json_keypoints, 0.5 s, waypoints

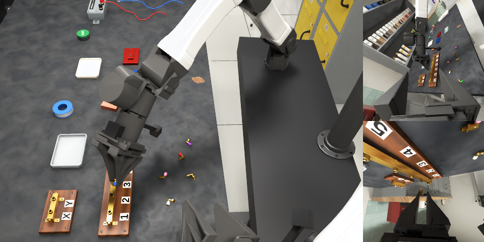R 457 142 76, 36 73 -59, -86 50 9, 16. L 276 268 215, 60 -77 -21, -66 -33 -68, 75. Camera 304 514 696, 3 -66 -75, -100 -6 1
{"right": {"points": [414.2, 55.3, 147.1, 472.6, 133.4, 74.8, 441.1, 151.5, 78.1]}, "left": {"points": [203.6, 361.0, 240.0, 244.8, 252.8, 183.0, 307.1, 284.2, 247.5]}}

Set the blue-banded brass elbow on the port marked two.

{"right": {"points": [415.7, 58.1, 144.9, 474.9, 141.0, 79.1, 443.5, 156.2, 79.4]}}
